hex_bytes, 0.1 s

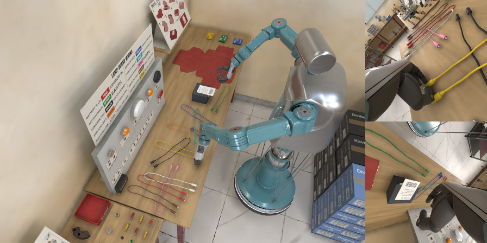R 223 1122 1329, -89 38 23, 8 64 -76, 13, tips 17 27 107, 18 67 108, 6 44 75. L 98 1331 817, 4 99 14, 30 -14 94, 1, tips 18 -33 107, 19 -56 108, 6 -43 74. Base. Camera 1329, 0 77 64, 100 0 0

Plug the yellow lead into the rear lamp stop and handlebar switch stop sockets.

800800800800800800DD1800800800800800800800800800800800800800800800FFF8067E27EA80D81E7E88008017ED800800800
